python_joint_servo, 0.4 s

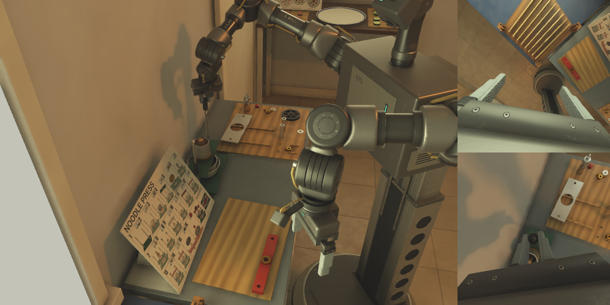R joints 123 46 -141 101 -79 -2 46, 496 -533 307, 2 -45 -89, -100 -2 -1, 18. L joints -39 142 44 94 -78 37 134, 517 391 471, 0 0 -100, 0 -100 0, 110. Torso joints 832. Base. Camera 831 888 1168, -22 -76 -61, -95 31 -4
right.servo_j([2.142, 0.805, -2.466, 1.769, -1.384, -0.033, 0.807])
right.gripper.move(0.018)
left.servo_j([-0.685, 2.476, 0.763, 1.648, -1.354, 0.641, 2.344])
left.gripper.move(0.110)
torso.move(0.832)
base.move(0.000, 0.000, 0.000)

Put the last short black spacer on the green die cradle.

right.servo_j([2.117, 0.806, -2.465, 1.764, -1.369, -0.049, 0.812])
right.gripper.move(0.000)
